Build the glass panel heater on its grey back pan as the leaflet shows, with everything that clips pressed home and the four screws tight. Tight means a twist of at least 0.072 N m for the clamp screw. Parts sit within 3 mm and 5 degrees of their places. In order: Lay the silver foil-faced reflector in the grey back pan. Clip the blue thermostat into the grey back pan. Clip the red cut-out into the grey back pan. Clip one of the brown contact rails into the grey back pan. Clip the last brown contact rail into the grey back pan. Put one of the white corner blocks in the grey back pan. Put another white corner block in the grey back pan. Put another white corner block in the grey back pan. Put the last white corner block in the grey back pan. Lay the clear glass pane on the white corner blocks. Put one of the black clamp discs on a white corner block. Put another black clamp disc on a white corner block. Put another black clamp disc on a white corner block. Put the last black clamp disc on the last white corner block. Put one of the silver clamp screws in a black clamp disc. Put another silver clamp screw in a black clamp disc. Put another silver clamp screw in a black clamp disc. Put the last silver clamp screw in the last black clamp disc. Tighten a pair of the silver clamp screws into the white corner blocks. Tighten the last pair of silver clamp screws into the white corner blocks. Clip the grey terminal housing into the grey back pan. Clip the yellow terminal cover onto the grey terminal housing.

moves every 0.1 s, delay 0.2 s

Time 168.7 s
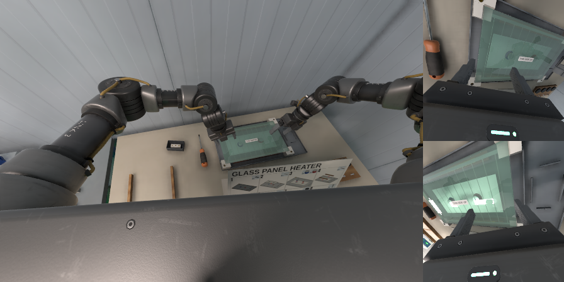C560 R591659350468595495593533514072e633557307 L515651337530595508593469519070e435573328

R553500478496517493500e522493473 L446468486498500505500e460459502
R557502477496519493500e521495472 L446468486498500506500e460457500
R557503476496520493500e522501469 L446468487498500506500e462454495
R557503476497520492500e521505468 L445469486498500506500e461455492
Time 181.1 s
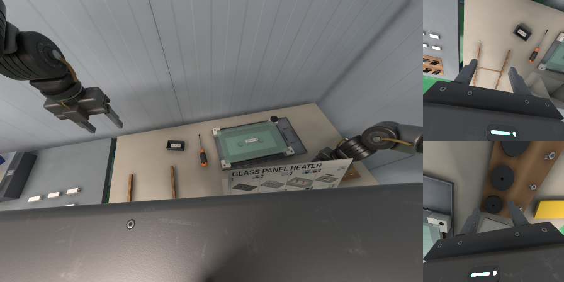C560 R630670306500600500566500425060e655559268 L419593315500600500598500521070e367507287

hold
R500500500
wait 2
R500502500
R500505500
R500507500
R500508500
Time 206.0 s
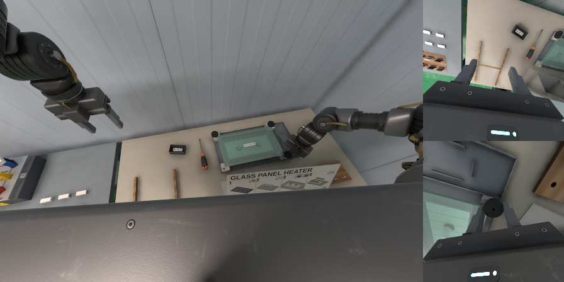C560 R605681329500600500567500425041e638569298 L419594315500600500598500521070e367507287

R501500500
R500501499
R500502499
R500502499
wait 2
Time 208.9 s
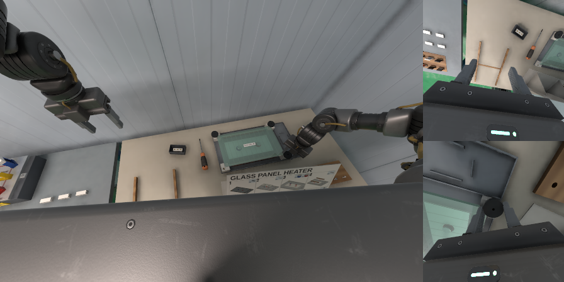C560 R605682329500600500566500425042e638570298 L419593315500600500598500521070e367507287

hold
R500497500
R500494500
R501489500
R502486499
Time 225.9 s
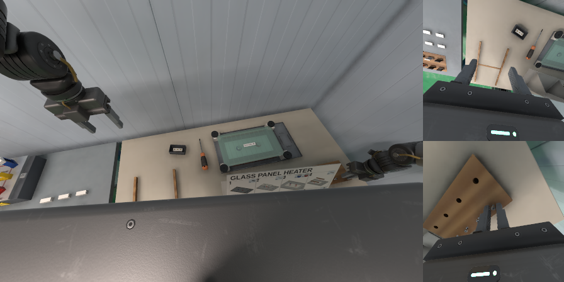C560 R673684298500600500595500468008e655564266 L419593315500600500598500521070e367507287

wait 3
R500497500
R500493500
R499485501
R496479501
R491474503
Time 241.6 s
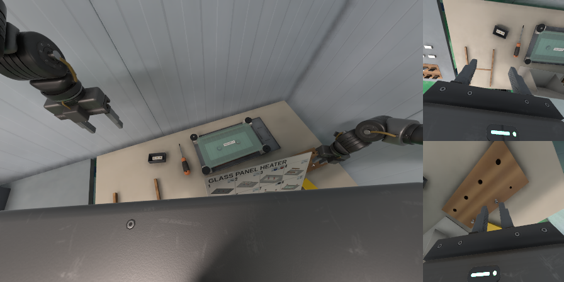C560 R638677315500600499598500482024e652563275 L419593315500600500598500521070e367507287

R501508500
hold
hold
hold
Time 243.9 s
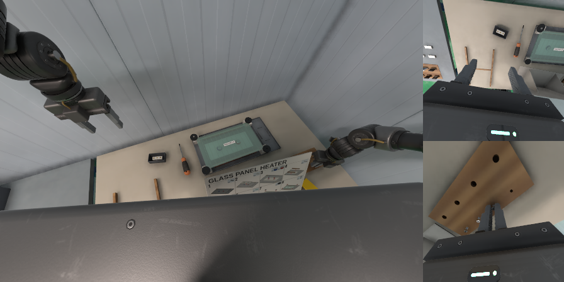C560 R638684314501600500598499483007e651566277 L419593315500600500598500521070e367507287

R500498500
R500494500
R499487500
R497480501
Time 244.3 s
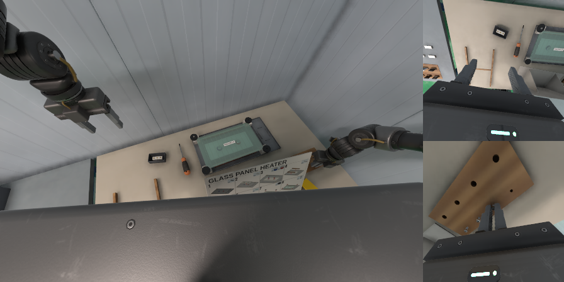C560 R638684314501600500598500483007e651566277 L419593315500600500598500521070e367507287

R493475503
R487473505
R477478509
R467484513e493494519
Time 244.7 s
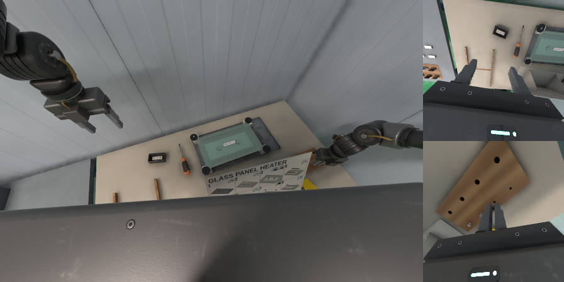C560 R636676315501600501598500483007e652562274 L419593315500600500598500521070e367507287

R457492518e487500530
R451496521e482503537
R447499522
R446500522
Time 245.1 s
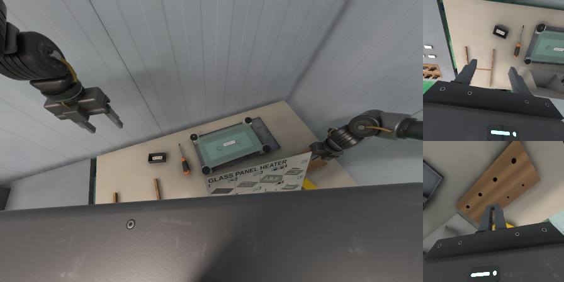C560 R623670321501600501598500483007e648561284 L419593315500600500598500521070e367507287

R446500521
R446500521
R448500521
R451500520
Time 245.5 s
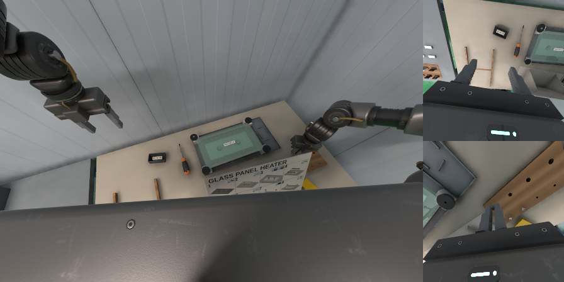C560 R603670329501600500598499483007e639565299 L419593315500600500598500521070e367507287

R458500517499501500500
R465501514
R474503510e480501518
R483504506
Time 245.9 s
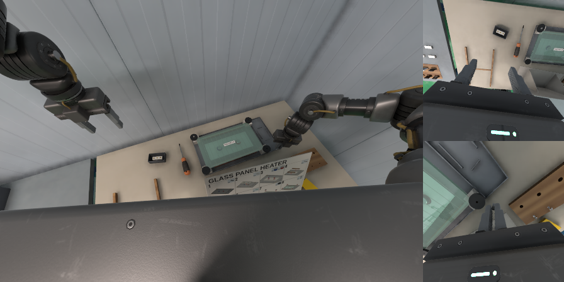C560 R585670337501600500598499482007e627568311 L419593315500600500598500521070e367507287

R491504504501500500500
R496504502
hold
R500501500
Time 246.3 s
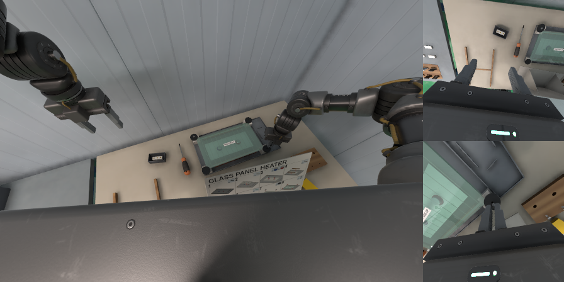C560 R579672339501600500598499482007e623568315 L419593315500600500598500521070e367507287

hold
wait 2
R499502499
R499505498
R499507498
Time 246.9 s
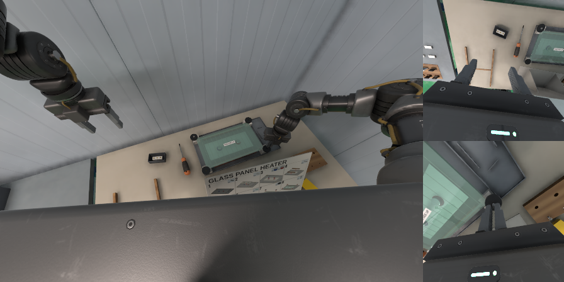C560 R579673339501600500598499482007e622569315 L419593315500600500598500521070e367507287

R500507499
R500505500
R500504500
hold
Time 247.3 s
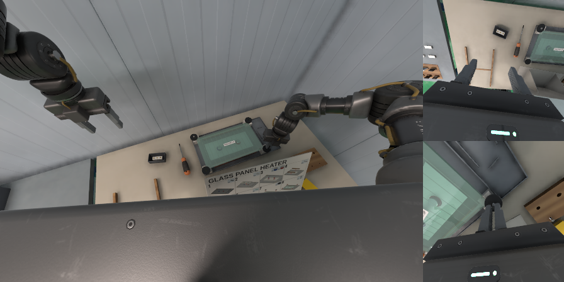C560 R579675339501600500598499482007e622570315 L419593315500600500598500521070e367507287

hold
hold
R500503500
R500506500
R500508499
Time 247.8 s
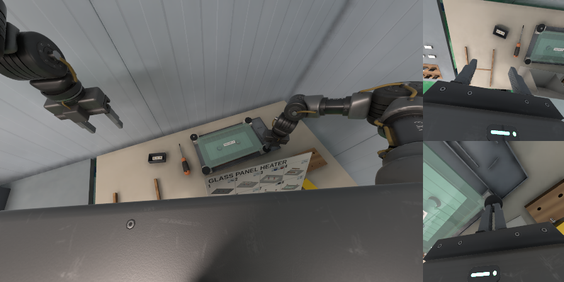C560 R578676339501600500598499482007e622571315 L419593315500600500598500521070e367507287

R500508499
R500506500
R500504501
R500502501
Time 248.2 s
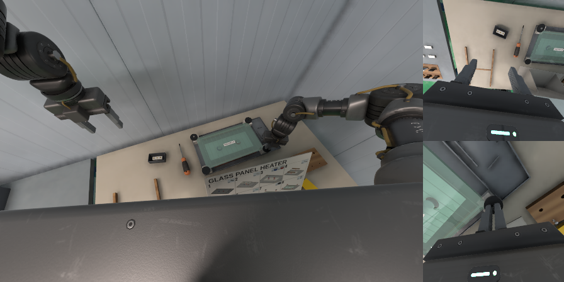C560 R578679339501600500598499482007e621573315 L419593315500600500598500521070e367507287

R500502501500500500500
hold
hold
R500502501500500500512
hold
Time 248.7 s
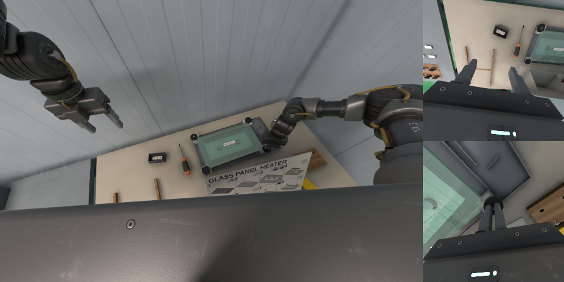C560 R578679339501600500598499482007e621573315 L419593315500600500598500521070e367507288

hold
hold
hold
R500497499
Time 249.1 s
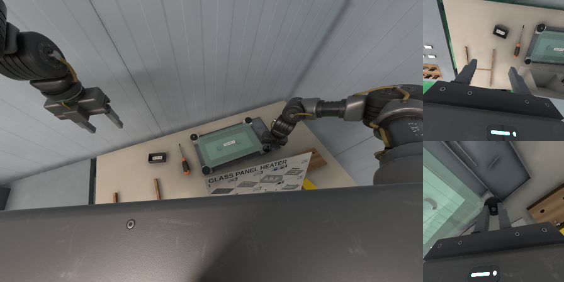C560 R578679339501600500598499482019e621573315 L419593315500600500598500521070e367507287

R500494499
R501490499
R502488499
R507489497
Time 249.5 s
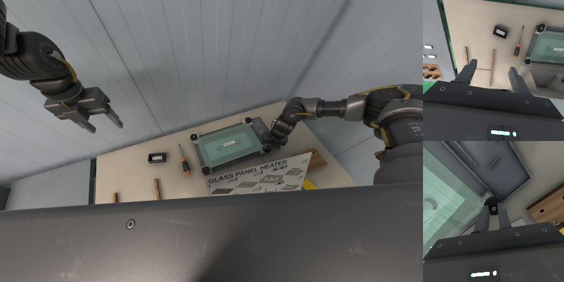C560 R578678339501600500598499482019e621572315 L419593315500600500598500521070e367507287

R513491492500500500506
R523494486
R533495480
R542496475
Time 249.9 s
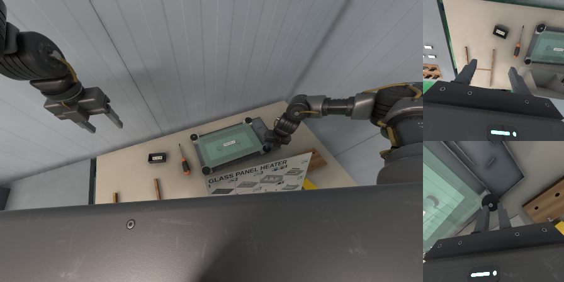C560 R582674337501600500598499482025e626569311 L419593315500600500598500521070e367507287

R547496471
R551496469
R552496469
R550497469e531487455
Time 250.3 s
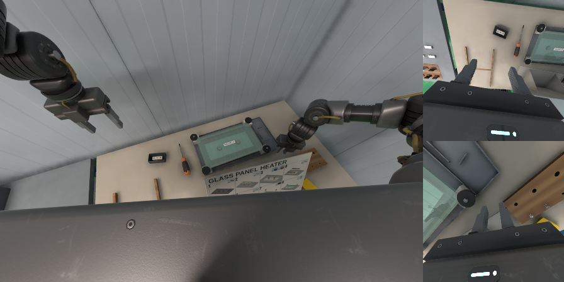C560 R597673327501600500598499482025e639566297 L419593315500600500598500521070e367507287

R546498471
R539502476500500501500
R533506481
R524513486
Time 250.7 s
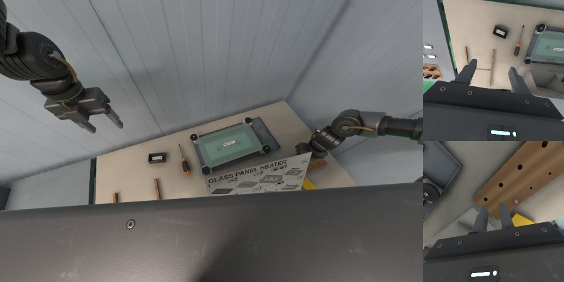C560 R616672316501600500598500482025e650563281 L419594315500600500598500521070e367507288

R517517490
R510518494
R505516497
R501512499
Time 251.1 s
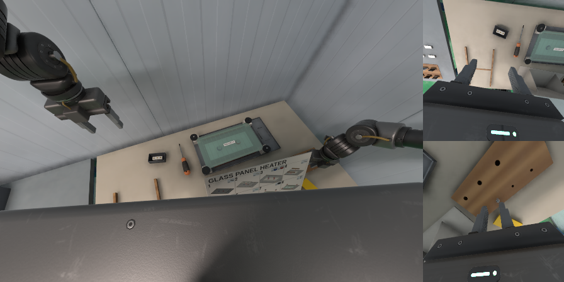C560 R624677310500600500598500482025e651564276 L419594315500600500598500521070e367507287

R501508499
R500504500
hold
hold
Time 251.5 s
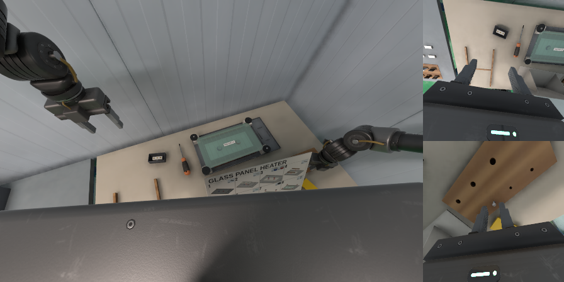C560 R625681309500600500598500482025e651565277 L419594315500600500598500521070e367507287

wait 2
R501502501
R502504502
R502507502
R501507501
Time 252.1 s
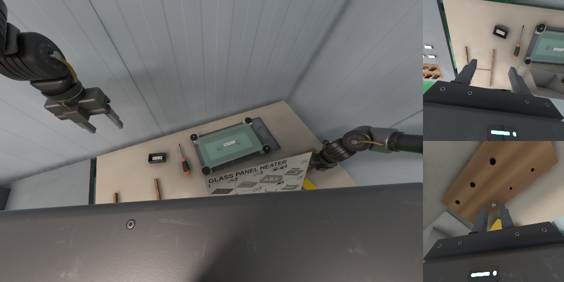C560 R626682310500600500598500482025e651566277 L419594315500600500598500521070e367507287

R500505500
hold
hold
R500500500500499500475
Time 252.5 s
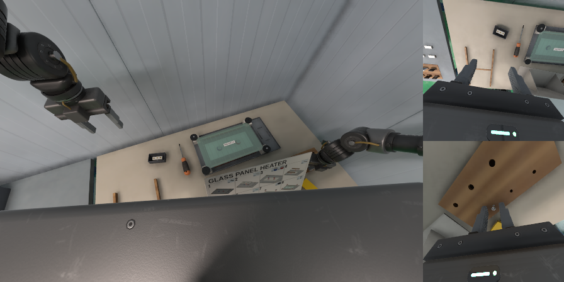C560 R626684310500600500598500482025e650567278 L419594315500600500598500521070e367507287

hold
hold
hold
hold
hold
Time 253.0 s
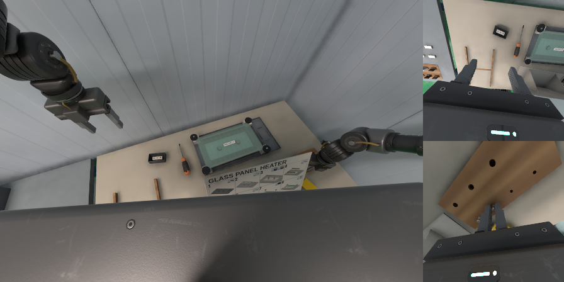C560 R626684310500600500599500483007e650567278 L419594315500600500598500521070e367507287

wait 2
R500497499
R499494500
R499486500
R498479502
R494473505
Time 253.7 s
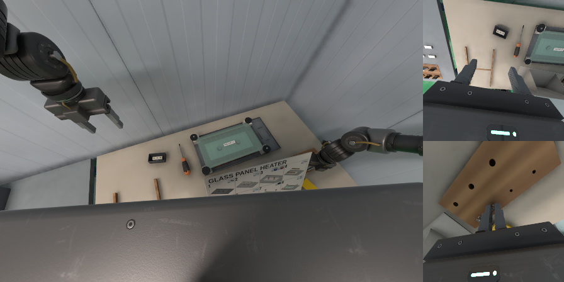C560 R626683310500600500599500483007e651566277 L419594315500600500598500521070e367507287

R487473510
R477478517
R468486523e487497530
R457493527
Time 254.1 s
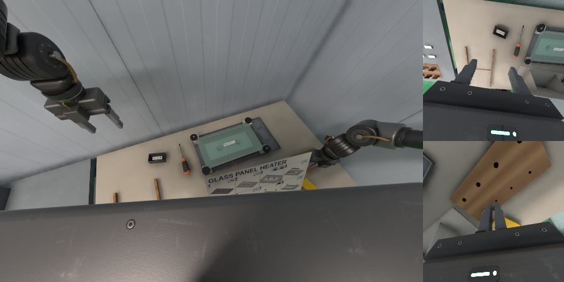C560 R623673313500600500598500483007e651562278 L419594315500600500598500521070e367507288

R451497526
R444499519
R442500511
R440500503
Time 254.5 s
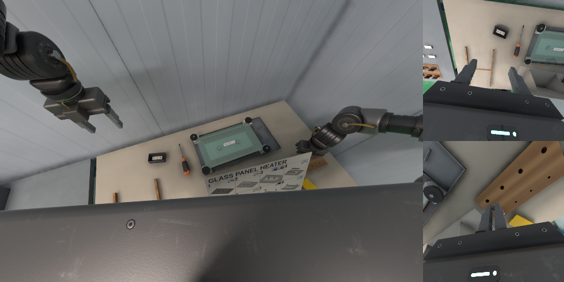C560 R607670322500600500598500483007e643564293 L419593315500600500598500521070e367506287

R439500498
R439500494e461510538
R440500492
R440499490
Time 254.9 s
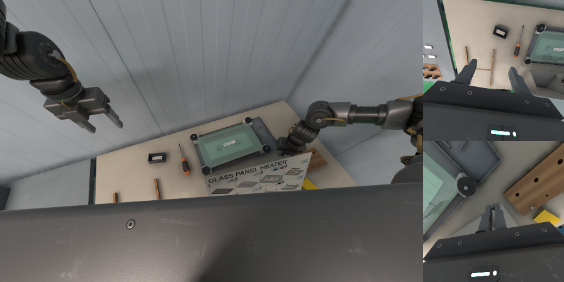C560 R584670324500600500598500483007e630568308 L419593315500600500598500521070e367507287

R440500488
R440500488
R440500487
R439500488e437510527
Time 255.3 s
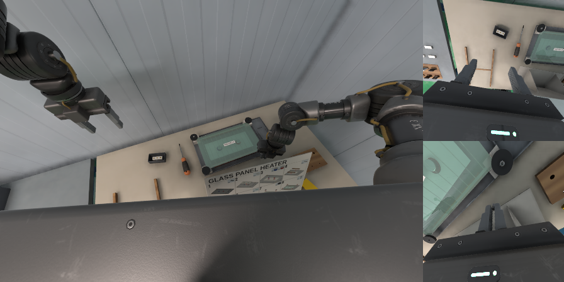C560 R561670321500600500599500483007e612573321 L419593315500600500598500521070e367507287

R440500488
R440500489
R440499488e431497517
R440499488e428495513
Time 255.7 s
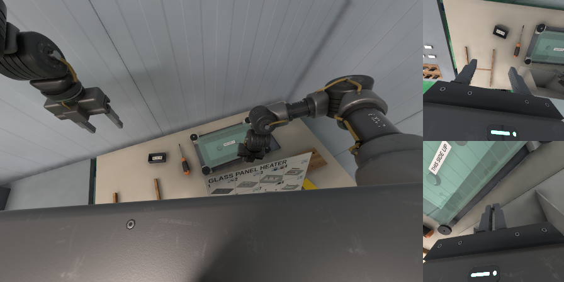C560 R538670316500600500599500483007e589577330 L419593315500600500598500521070e367507287

R441499488500500500500e431497507
R443500488
R445500489e441498498
R453500490e447492497
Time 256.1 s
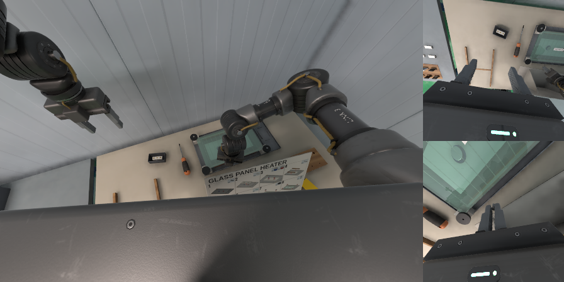C560 R515670312500600500598500483007e563576334 L419593315500600500598500521070e367507287

R461501492e455493495
R471502495500500500500
R480504496
R489504498
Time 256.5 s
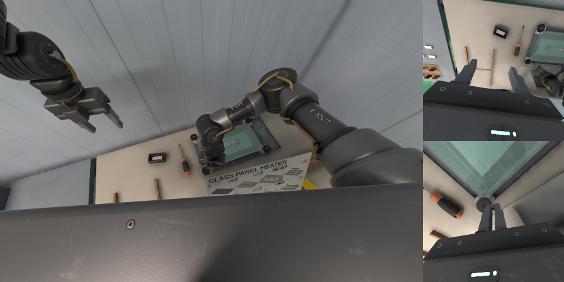C560 R498670309500600500598500483007e545575332 L419593315500600500598500521070e367507287

R495504499
hold
hold
hold
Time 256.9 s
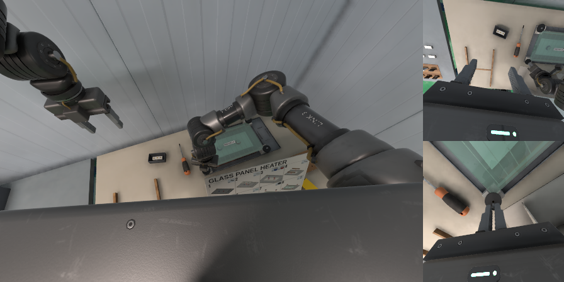C560 R493672308500600500598500483007e542576331 L419593315500600500598500521070e367507287

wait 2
R501503501
R501506501
R501507501
R500507500
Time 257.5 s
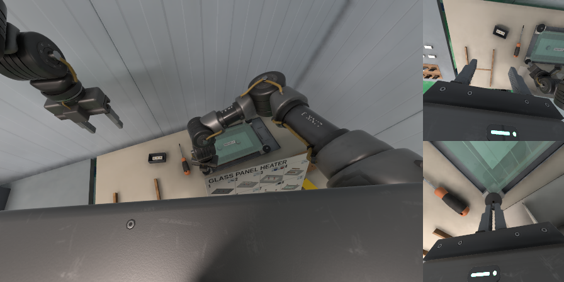C560 R493673308500600500598500483007e542577331 L419593315500600500598500521070e367507287

R500506500
R500504500
R500502500
hold
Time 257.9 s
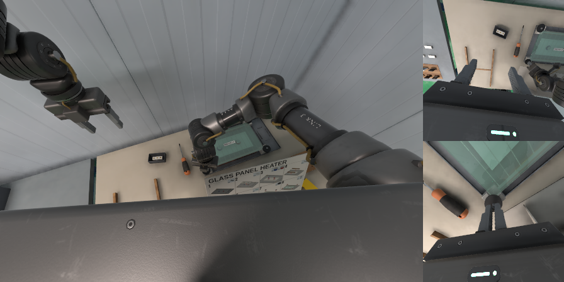C560 R493675308500600500598500483007e542578331 L419593315500600500598500521070e367507287

hold
hold
R500502500
R500505500
R500508500
